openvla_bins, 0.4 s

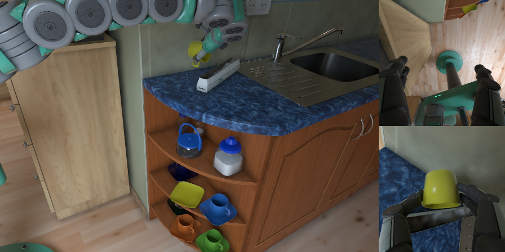R 44 -284 1002, -34 4 94, 52 -83 22, 59, tips 0 -40 145, 12 35 146, -12 38 146. L -375 -342 867, -5 84 55, 44 51 -74, 126, tips 0 75 145, 12 -74 147, -12 -74 147. Camera 928, 5 -84 -55

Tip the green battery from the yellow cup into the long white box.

132 141 131 157 118 147 90 128 128 128 128 128 128 128 128 128 128 128 128 128 128 128 255 128 128 128 128 128 128 128 128 128
